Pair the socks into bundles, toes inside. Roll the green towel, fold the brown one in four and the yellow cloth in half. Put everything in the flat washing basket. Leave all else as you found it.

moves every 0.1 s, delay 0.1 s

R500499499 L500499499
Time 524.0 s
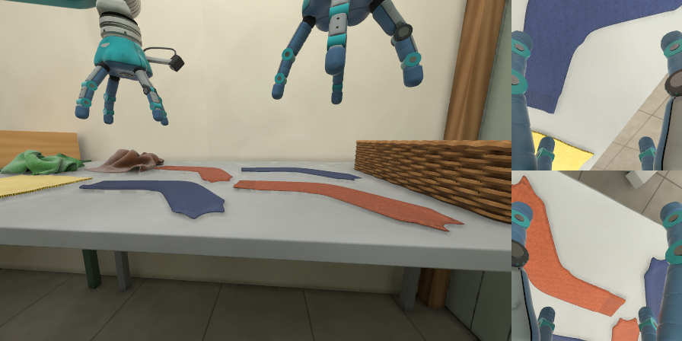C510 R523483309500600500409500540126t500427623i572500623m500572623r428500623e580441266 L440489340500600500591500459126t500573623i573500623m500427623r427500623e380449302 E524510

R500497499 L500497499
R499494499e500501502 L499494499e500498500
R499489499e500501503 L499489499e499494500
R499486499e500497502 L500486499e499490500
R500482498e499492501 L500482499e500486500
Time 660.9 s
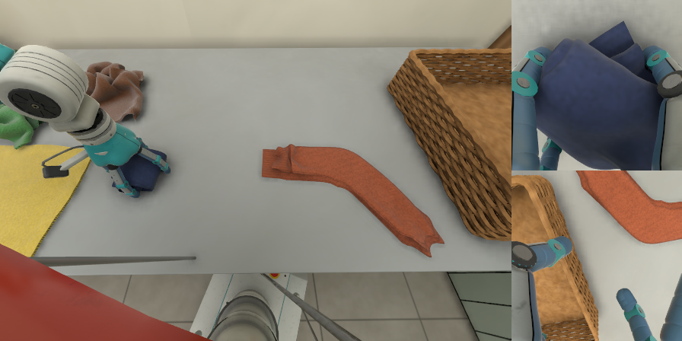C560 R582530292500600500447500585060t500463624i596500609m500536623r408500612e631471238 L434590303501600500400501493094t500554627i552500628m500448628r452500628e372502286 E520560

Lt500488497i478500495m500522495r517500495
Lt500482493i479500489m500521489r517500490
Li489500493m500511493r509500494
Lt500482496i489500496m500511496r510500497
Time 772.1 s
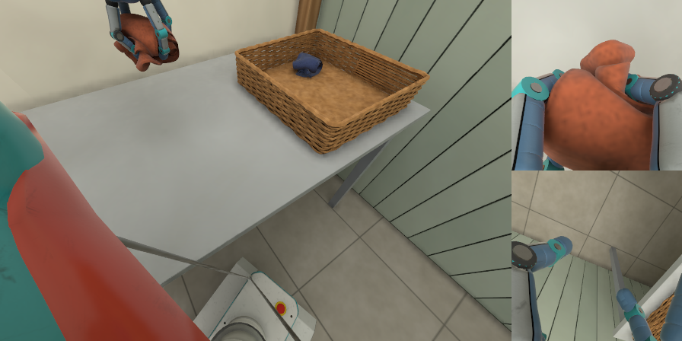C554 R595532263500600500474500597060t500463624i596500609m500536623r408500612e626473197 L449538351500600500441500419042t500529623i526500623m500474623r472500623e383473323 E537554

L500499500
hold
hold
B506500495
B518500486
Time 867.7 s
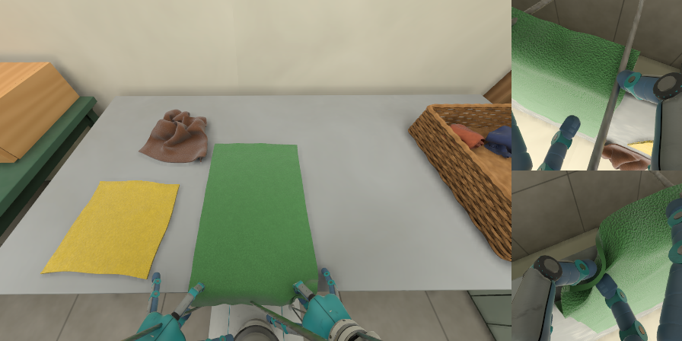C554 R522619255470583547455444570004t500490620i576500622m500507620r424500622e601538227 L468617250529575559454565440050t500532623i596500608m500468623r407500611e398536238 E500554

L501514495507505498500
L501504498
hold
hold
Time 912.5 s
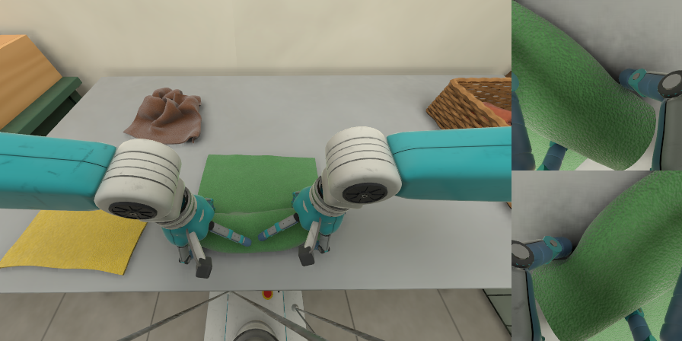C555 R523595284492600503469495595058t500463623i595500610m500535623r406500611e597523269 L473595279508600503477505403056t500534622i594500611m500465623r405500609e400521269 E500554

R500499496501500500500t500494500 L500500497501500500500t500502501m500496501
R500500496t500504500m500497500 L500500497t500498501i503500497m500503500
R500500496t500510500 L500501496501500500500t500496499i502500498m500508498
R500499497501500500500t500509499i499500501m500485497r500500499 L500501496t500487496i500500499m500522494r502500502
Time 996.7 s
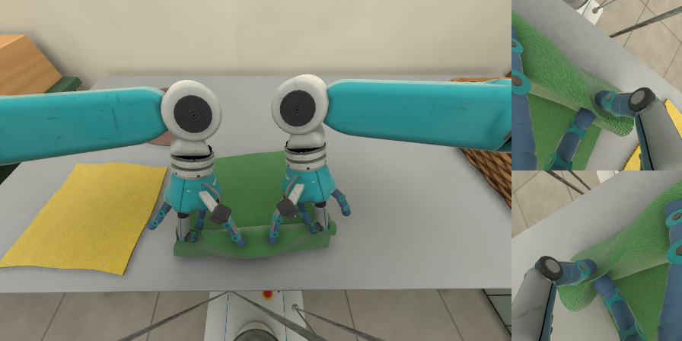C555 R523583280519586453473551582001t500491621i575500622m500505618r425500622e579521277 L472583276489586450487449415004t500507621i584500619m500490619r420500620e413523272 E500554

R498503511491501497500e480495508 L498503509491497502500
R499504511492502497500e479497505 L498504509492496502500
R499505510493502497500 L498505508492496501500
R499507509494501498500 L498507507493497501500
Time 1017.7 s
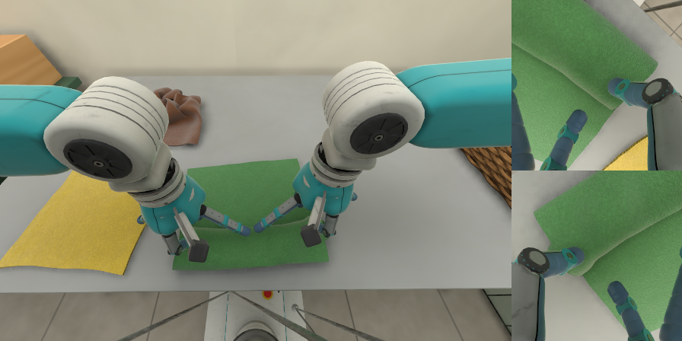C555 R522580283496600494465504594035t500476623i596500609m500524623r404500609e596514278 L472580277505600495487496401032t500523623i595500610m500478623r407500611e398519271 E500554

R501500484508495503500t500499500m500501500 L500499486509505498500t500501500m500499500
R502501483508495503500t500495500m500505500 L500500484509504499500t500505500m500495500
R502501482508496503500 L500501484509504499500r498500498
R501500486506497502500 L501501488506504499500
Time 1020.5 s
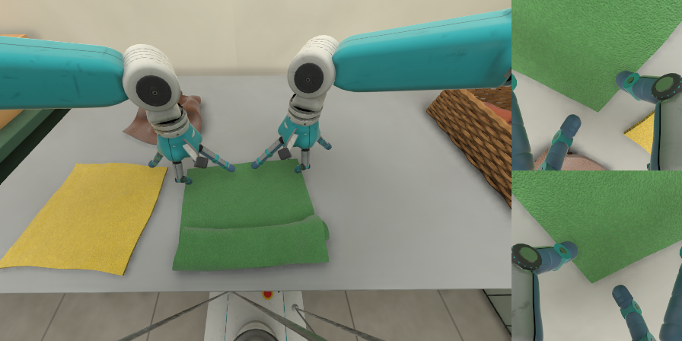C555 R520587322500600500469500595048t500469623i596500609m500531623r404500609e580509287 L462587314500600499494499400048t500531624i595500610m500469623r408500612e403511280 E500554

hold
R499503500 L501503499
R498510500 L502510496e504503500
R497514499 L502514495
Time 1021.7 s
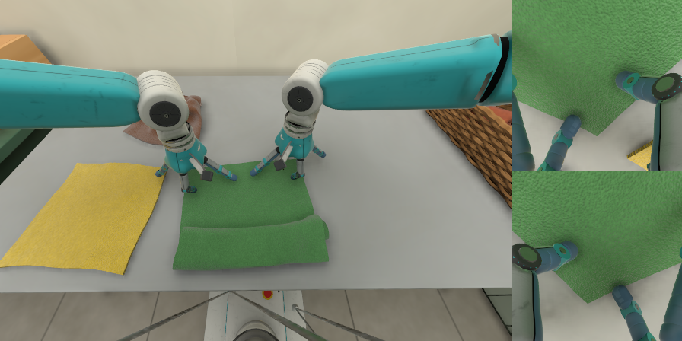C555 R519595323500600500469500595048t500469623i596500609m500530623r404500609e575513286 L463595313500600500494500400048t500531623i595500610m500469623r408500612e405514279 E500554

Rt500505499i499500501m500493499r501500501 Lt500495498i500500499m500507498r497500497
Rt500510497i497500503m500487496r503500503 Lt500491497i498500502m500512496r499500499
Rt500512496i494500505m500484495r506500505 Lt500490497i495500504m500514496r502500502
Rt500508498i493500505m500490497r507500505 Li494500504m500509498r504500503
Rt500503500i494500504m500497500r506500504 Lt500498500i494500504m500503500r504500503
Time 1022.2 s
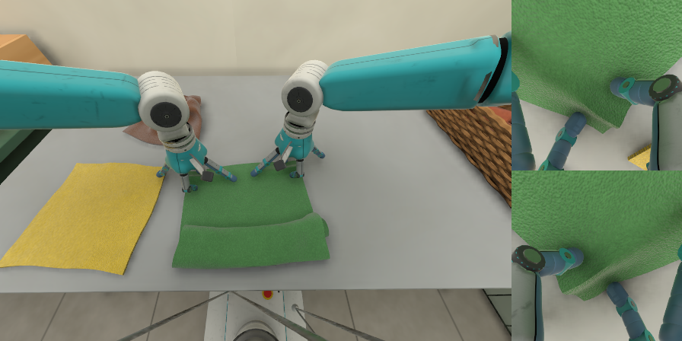C555 R519595322500600500469500595029t500478621i594500611m500520620r406500611e575513285 L463595313500600500494500400031t500523621i592500612m500479620r410500614e406514279 E500554

Rt500499501i495500504m500502502r505500504 Li495500503m500499502
Rt500498502i498500501m500503503r502500501 Lt500501502i499500501m500497502r501500500
R500499500t500497502i503500498m500505503r497500498 Lt500505503i507500495m500493503r493500495
Rt500496503i507500494m500507503r493500494 Lt500503502i510500493m500498502r491500492
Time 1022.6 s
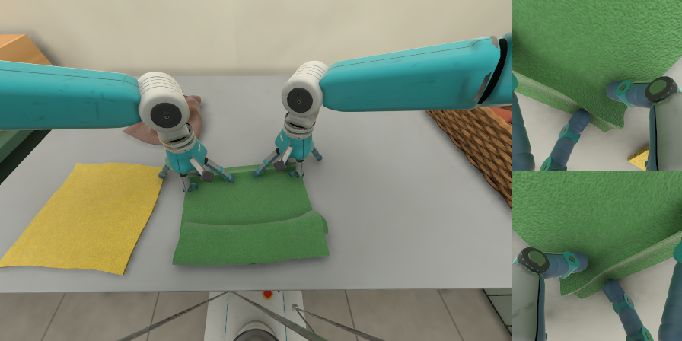C555 R519595322500600500469500595024t500480621i588500616m500517620r412500616e575513286 L463595313500600500494500400026t500520621i587500616m500482620r414500616e406514279 E500554

Rm500504502 Lt500500501i504500497m500503500r496500497
Rt500498501i508500494m500500501r492500494 Lt500495498i499500501m500510497r503500502
Rt500503499i504500497m500494498r496500497 Lt500492497i495500504m500513495r505500504
Rt500508497i499500500m500487495r501500500 Lt500487494i496500503m500518490r505500504
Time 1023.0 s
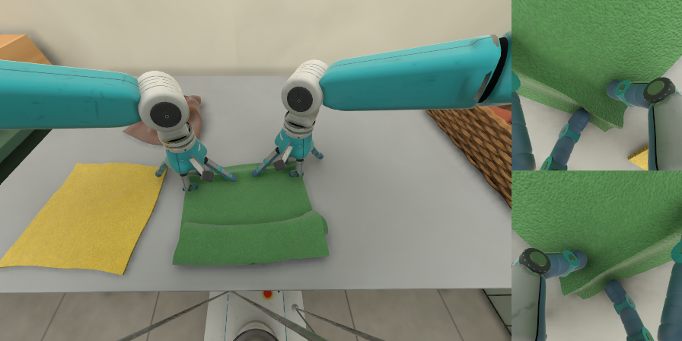C555 R519595323499600500469500595027t500479622i592500612m500520622r408500612e575513286 L463595313500600500494500400024t500520621i592500613m500483621r408500612e406514279 E500554

Rt500513494i496500504m500481490r504500504 Lt500490496i496500503m500514493r506500504
Rt500514493i495500504m500480489r505500504 Lt500492497i496500502m500510495r506500504
Rt500512494i495500504m500485491r505500504 Li497500502m500508497r506500504
Rt500507497i494500504m500490495r506500504 L500499499t500495498i497500502m500507497r506500503
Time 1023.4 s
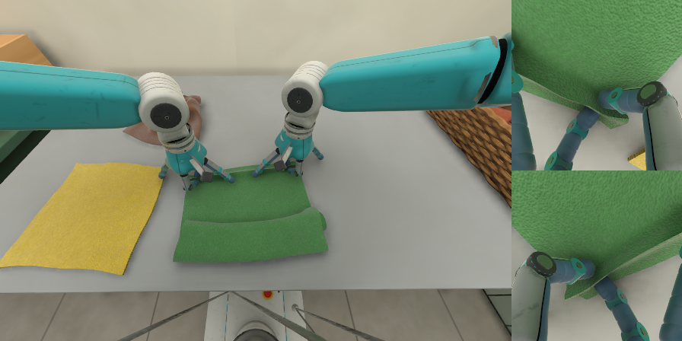C555 R519596322500600500469500595003t500489618i591500613m500506616r409500613e575513285 L463596313500600500494500400004t500511618i587500616m500494616r415500617e406514278 E500554

Rt500510495i494500504m500487492r506500504 Lt500492497i495500503m500510496r505500503
Rt500510495i494500504m500487493r505500503 Lt500493498i496500502m500508497r504500502
Rt500514493i494500503m500484490r505500503 Lt500491496m500510495r504500502
Rt500513493i496500502m500485491r504500502 Lt500491496i497500502m500510495r503500501
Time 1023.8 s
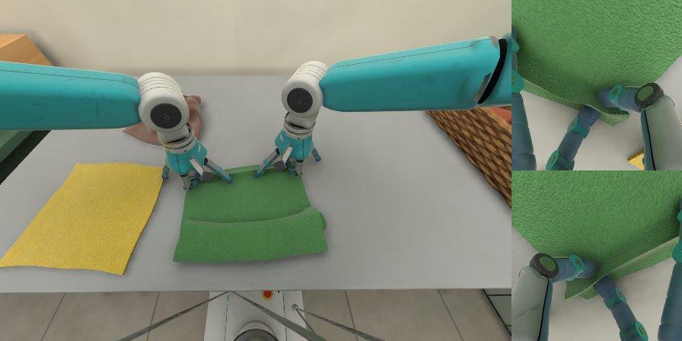C555 R519596322500600500469500595002t500489619i583500618m500505617r417500618e575513285 L463596313500600500494500400003t500511620i582500619m500495618r421500621e406514279 E500554

Rt500515491m500482488r504500502 Lt500487493i496500502m500515490
R500500500t500515491i496500502m500482488r503500502 Lm500516489r502500501
Rt500518488m500478483r504500502 Lt500482488i498500501m500522483r501500500
R500500499t500519487m500477482r503500501 Lt500482487i497500501m500524481
Rm500477481r501500500 Lt500482487
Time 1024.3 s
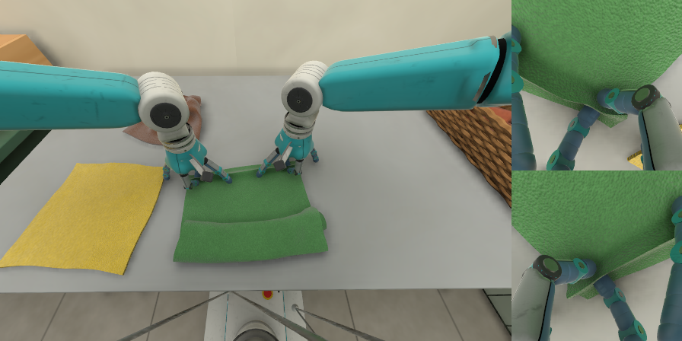C555 R519596323499600500469500595001t500490620i579500620m500505618r421500621e575513286 L463595313500600500494500400002t500510620i580500620m500495618r424500622e406514279 E500554

Ri497500501r501500500 Li496500502
Rr501500500 Li495500502
Ri497500501
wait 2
R500497505500499499500 L499497505500499500500
R500494510500498499500e494493505 L499494509500498501500
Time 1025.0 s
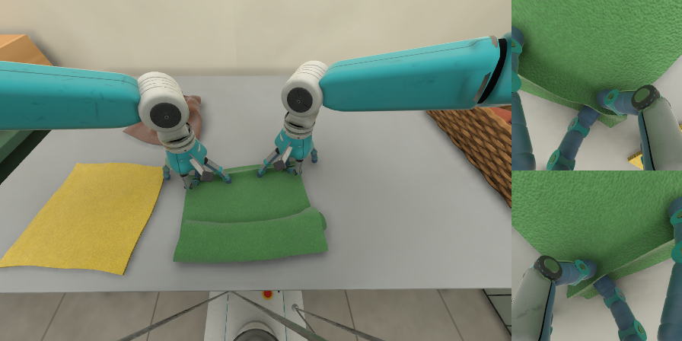C555 R519595323500600500468500595001t500490621i577500621m500505618r425500622e574512286 L463595314500600500495500400001t500510620i577500621m500495618r425500622e406514279 E500554

R499493512500498500500e494492506 L499493512500497501500
R499493511500498500500 L500493511
R500494510 L500494511
R500495509m500477481 L500495511
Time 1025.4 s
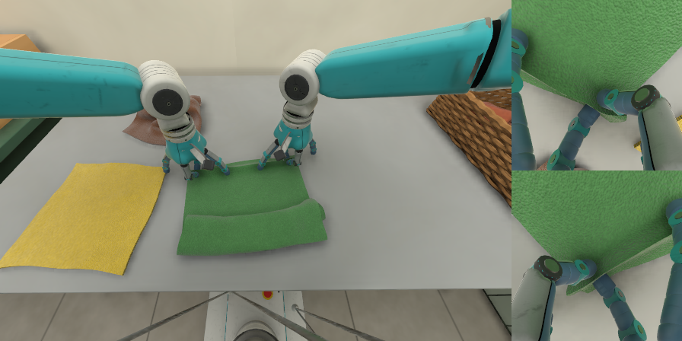C555 R519593328500600500465500594001t500490621i576500621m500504618r424500622e572510288 L463593318499600499497499400001t500509620i575500621m500495618r425500622e407513280 E500554

R500496509 L500496511
R499497508500501500500 L500497510
R500497506 L500496508500501500500
R500495504 L500495505
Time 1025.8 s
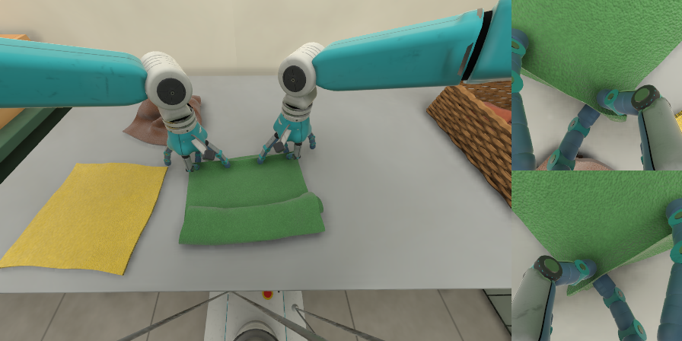C555 R519592332500600500466501594001t500490621i576500621m500504618r424500622e569509288 L463592323499600499496499400001t500509620i575500622m500495618r425500622e410512282 E500554

R500492500501501500500 L500493500
R501490496 L500490496
R501486493 L500486494
R501483491 L501483492
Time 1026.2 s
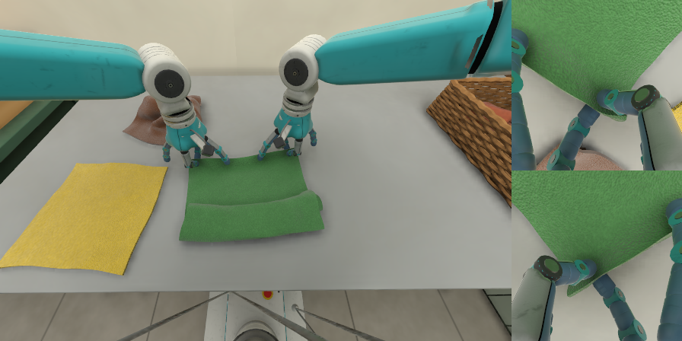C555 R519589331500600500467500594001t500490621i576500621m500504618r424500621e571508289 L463589323499600499496499400001t500509620i575500622m500495618r425500622e409511283 E500554

R501481490 L502481490
R502481489 L501481489
R502481489 L502481488
R501480487 L502480487e490492501
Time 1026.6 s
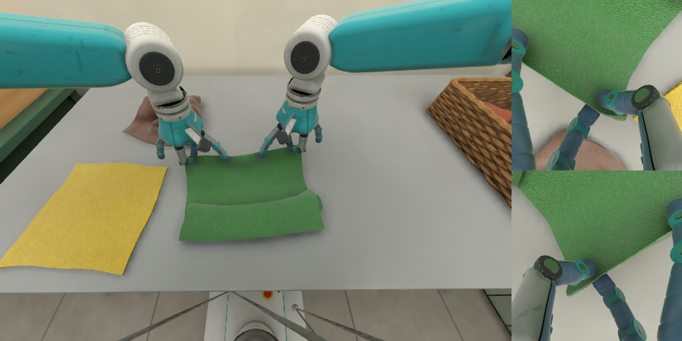C555 R520581327500600500467500594001t500490621i576500621m500504618r424500621e579505290 L463580318499600500496500400001t500509620i575500622m500495618r425500622e403508283 E500554

R501480485 L502480485e490492501
R502480484 L502480483
R502482482 L502482481500500500500
R502484481e512494500 L502484481
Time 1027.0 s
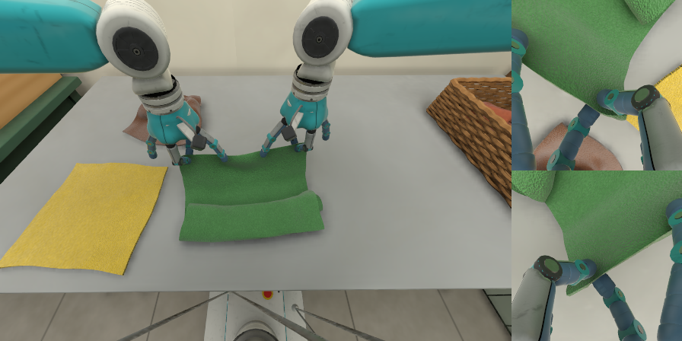C555 R520573320500600501467500594001t500490621i576500621m500504618r424500621e585503290 L464572311499600500496500400001t500509620i575500622m500495618r425500622e399505283 E500554

R502487479e512495499 L503487480
R502489477 L503489478
R502491475 L503491476
R503492474 L503492475500501500500
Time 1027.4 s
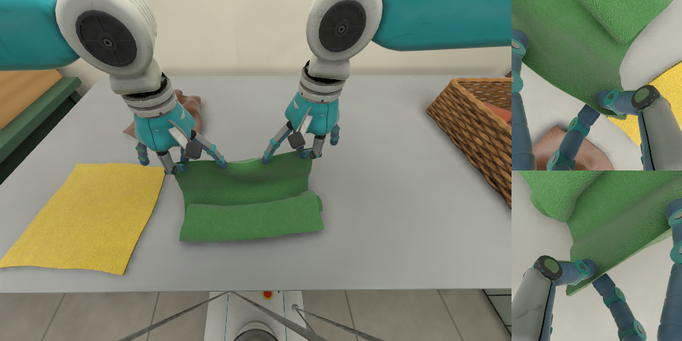C555 R521569312500600500467500594001t500490621i576500621m500504618r424500621e589502290 L465569303499600500496500400001t500509620i575500622m500495618r425500622e397505282 E500554

R503494474499501501500 L503494475
R503496474 L503496475t500482487
R503499474 L504499475
R503502474 L504502474
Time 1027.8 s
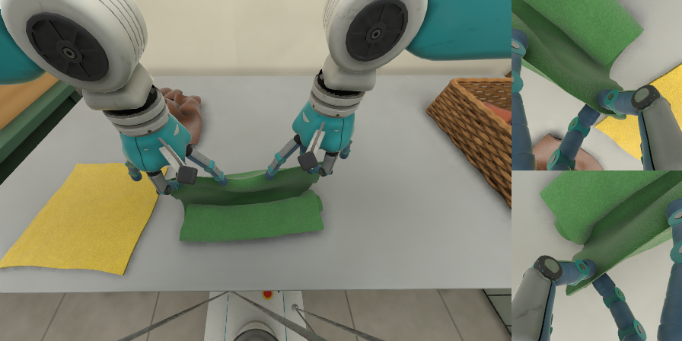C555 R523567301499600500468500595001t500490621i576500621m500504618r424500621e593503288 L466567293499600500495500400001t500509620i575500622m500495618r425500622e396507280 E500554

R503505475 L503506474
R502508475 L503508475
R502509477 L503509478
R502509481 L503509481
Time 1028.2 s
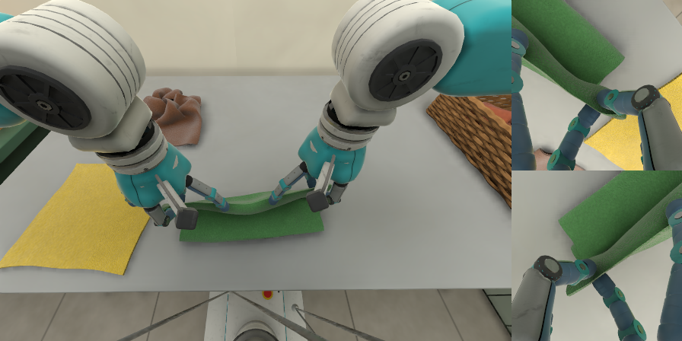C555 R524571289499600500468500595001t500490621i576500621m500504618r424500621e596508283 L468571281499600500495500400001t500509620i575500622m500495618r425500622e396513275 E500554

R502509485e501505496 L502509484
R502510487 L502509487e501505496
R502509489 L501510488
R501510489 L501510490
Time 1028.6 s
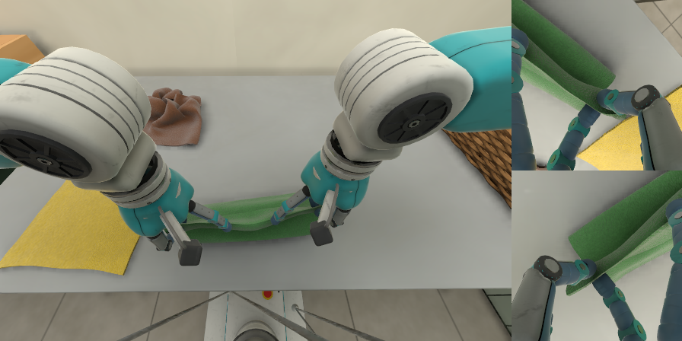C555 R525575284500600499468500595001t500490621i576500621m500504618r424500621e597510282 L469574276499600500495500400001t500509620i575500622m500495618r425500622e397515274 E500554

R501510490 L501510491
R501510492 L501510492
R501511493 L501511493
R500511494 L501511494
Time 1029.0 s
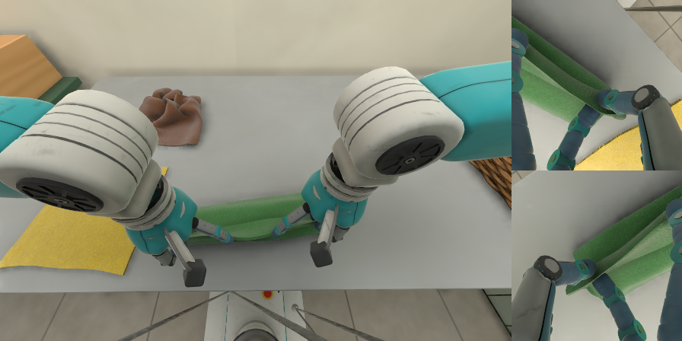C555 R525580280499600499468500595001t500490621i576500621m500504618r424500621e597512279 L469580272499600499495499400001t500509620i575500622m500495618r425500622e398518271 E500554

R500511494501500500500 L500510494501500499500
R501511495502500500500 L500511494
R501511496 L500511495502500500500
R500511496502500501500 L501511496
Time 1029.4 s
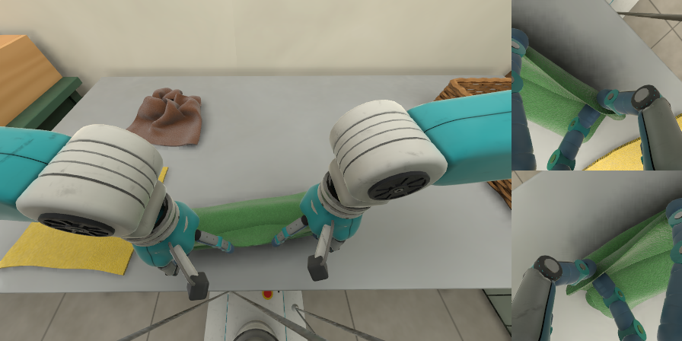C555 R526585278500600501468499595001t500490621i576500621m500504618r424500621e597515277 L469585270500600501495501400001t500509620i575500622m500495618r425500622e398520269 E500554

R500511496 L500512497502500500500
R500511497501500500500 L499511497
R500506498501500500500 L500506498
R500501499
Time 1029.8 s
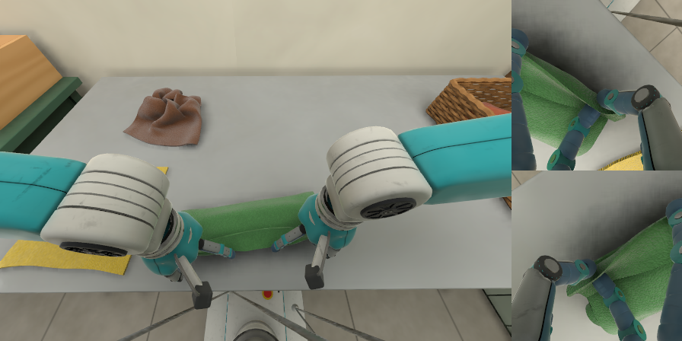C555 R526590277499600503468497595001t500490621i576500621m500504618r424500621e596518275 L470590269500600503495503400001t500509620i575500622m500495618r425500622e399523266 E500554

L500499500
hold
Rm500478482
Rt500518488m500479484 Lt500483488m500522482
R500500500499500500500t500515490m500482487 L500500499499500500500t500485491m500519486
R500500499498500499500t500511494i499500501m500487492r501500501 Lt500489493m500515490
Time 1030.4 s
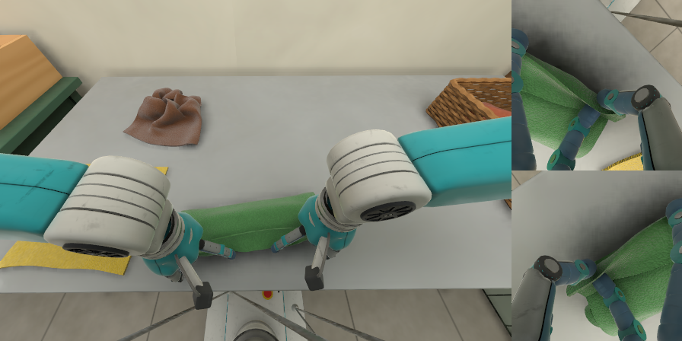C555 R526590277499600503468497595001t500490621i576500621m500504618r424500621e597518274 L470590269500600503495503400001t500509620i575500622m500495618r425500622e399523266 E500554

R500500499t500509495m500490494 L500500499498500500500t500490494m500513492
R500501499499500500500t500506497i505500498m500495497r495500498 L500501498t500494496i505500498m500508495r495500498
R500501498498500500500t500499500i513500493m500504502r488500494 L500501497498500500500t500501500i511500494m500497501r487500493
R500502495497500499500t500494501i516500490m500511504r484500490 L500502494497500501500t500505502i515500491m500490504r483500490
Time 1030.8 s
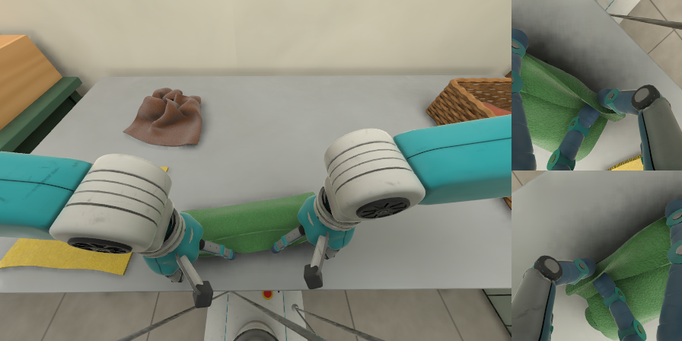C555 R526591277499600501468499595002t500489622i578500621m500505619r422500621e596518274 L470591268500600500495500400003t500511621i578500621m500495619r422500621e399523266 E500554

R500503491495500498500t500493501m500513504r488500492 L501503491495500501500t500506502m500488504r486500491
R500503487495500498500i509500493m500511503r492500494 L501503487494500500500t500506502i509500494m500488504r490500492
R500502485495500498500t500498501i507500495m500505502r493500494 L501502486495500500500t500503501i506500495m500494502e501502499
R500500484495500499500 L500501484495500500500i505500496m500498500
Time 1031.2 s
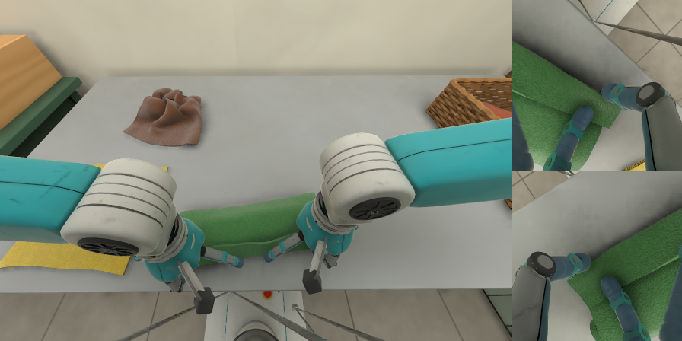C555 R526592274502600495468505594020t500483623i592500612m500516623r409500613e595519274 L470592265499600494495494400019t500516623i591500613m500484623r407500611e399524265 E500554

R500499485496500499500 L501499485496500500500i504500497
R501499487497500499500m500500499 L500499486496500500500t500499500m500501500
R500498489497500499500t500499500 L500498489496500500500t500500499
R500494494497500499500e500497503 L500494494t500501500m500500501
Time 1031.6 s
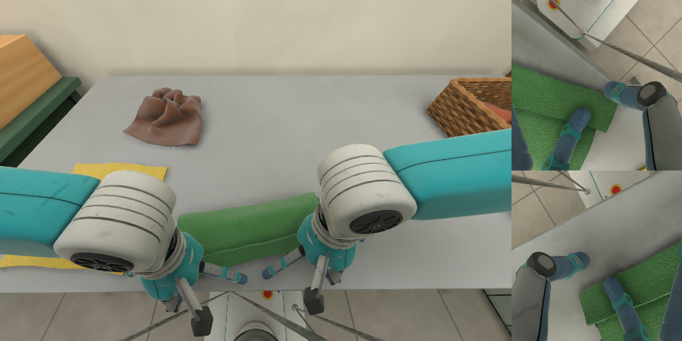C555 R526593267504599488468512594022t500482623i595500610m500518623r404500609e594521273 L470593258499599487495487401022t500517623i597500608m500482623r404500608e400525264 E500554

R500489498498500500500m500502500e502495505 L500489498499500499500m500499500
R501482500499500501500t500499500e505493505 L500482500
R500477500t500499500e506492505 L500476500499500499500t500501500m500499499
R500475500499501502500t500499500e506491506 L501475501499499498500m500499500
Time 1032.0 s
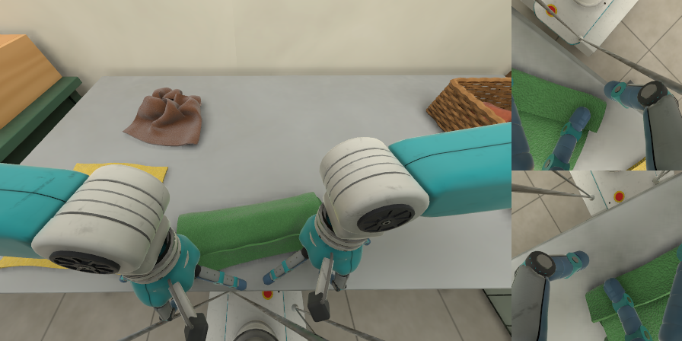C555 R526587266503599486468515593024t500481623i595500610m500519623r404500608e596518275 L470587257500599485495485401023t500518623i596500608m500482623r404500608e398523265 E500554

R500477500t500498500m500502500 L500477500t500502500m500497500
R500480500501498501500 L498480501501499499500t500502500
R500482501502496501500t500498500m500502500 L495482502503499500500t500504500m500496500
R501484502503496501500 L490484504503499501500t500503500
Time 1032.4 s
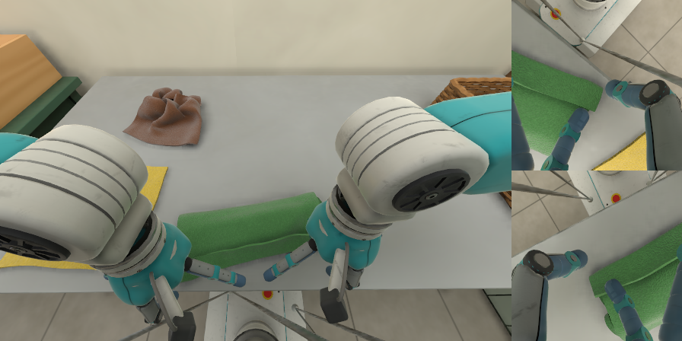C555 R526578266501599486466513593028t500479623i595500610m500521623r404500608e597515277 L469578258503599485496485401027t500520623i596500608m500480623r404500608e396520267 E500554

R502484503503496500500t500498500m500502500 L487485506503498501500t500504500m500496500
R502485504503495500500 L482485509503498501500t500502500
R502486505502495501500t500498500m500502500 L477485511503498501500t500503500m500496500
R502486506502495501500 L473486513503498501500
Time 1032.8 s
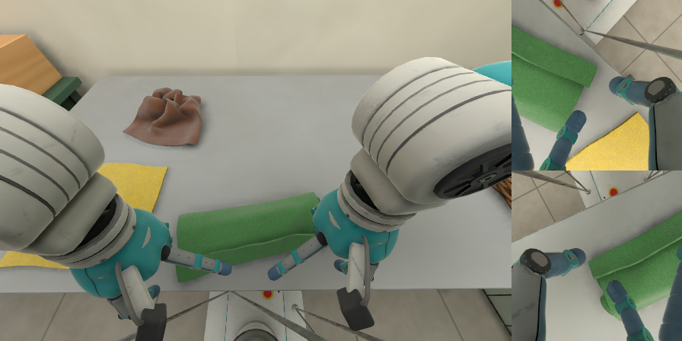C555 R527572267501599490461510591031t500478623i595500610m500522623r404500608e598512279 L464572260502599489498489401035t500524623i596500608m500476623r404500608e391517267 E500554

R503486507503496500500t500498500m500502500 L470487514503498500500t500503500m500497500e472476497
R504487508503496500500 L466487516503498500500
R504488509503495501500t500498500m500502500 L463487518503499501500t500504500m500496500
R504489509503495501500 L461489519502499501500t500503500m500497500
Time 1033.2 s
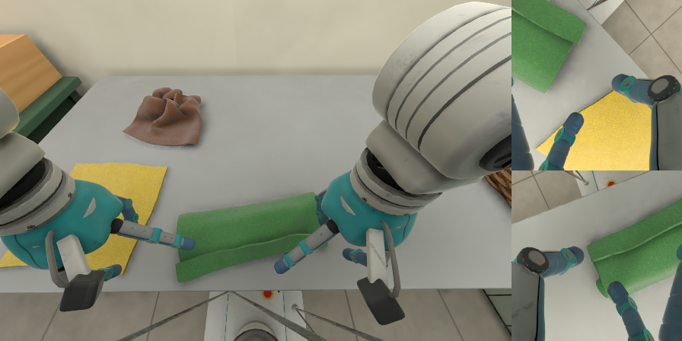C555 R528566271501600494454505588036t500475623i595500610m500524623r404500608e600507282 L449566268501600495502495400041t500527623i596500608m500473623r404500608e375503264 E500554

R505489509503496500500t500498500m500502500 L458490521503498501500t500503500m500496500
R505490510503496500500 L455491522503498501500t500502500
R505492510503496501500 L456491521503498501500t500502500
R503495507 L472494513
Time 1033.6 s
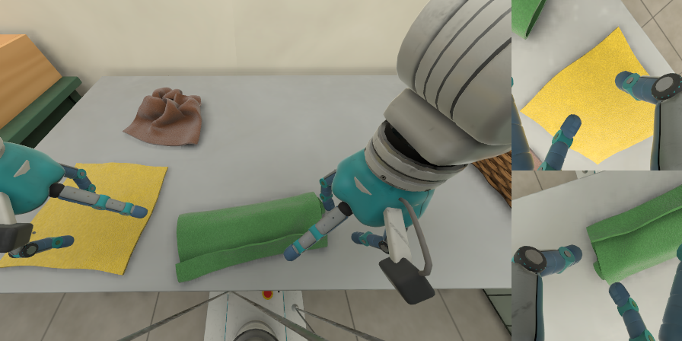C555 R530562276500600499448501585039t500473623i595500610m500526623r404500608e603503283 L430562277500600499504499400049t500531623i596500608m500469623r404500608e363489256 E500554

L490497504
hold
hold
Rt500498501i501500499m500503501r501500501
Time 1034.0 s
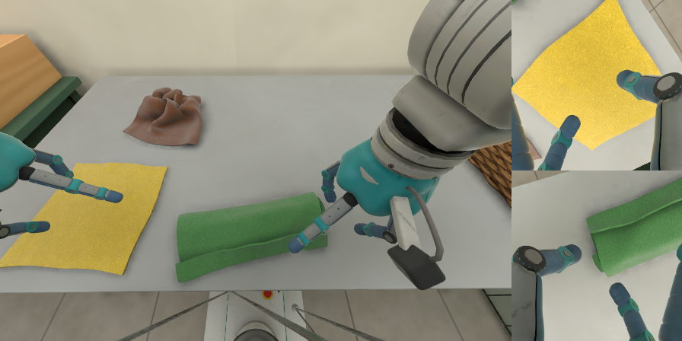C555 R531562277500600500447500585040t500473623i595500610m500526623r404500608e603502283 L426561280499600500505500400050t500532623i596500608m500468623r404500608e361487255 E500554

Rt500487504i495500504m500514504r506500506
Rt500471504i487500509m500530504r515500511
Rt500464500i481500511m500539500r520500513
Rt500469496i484500508m500533496r518500510
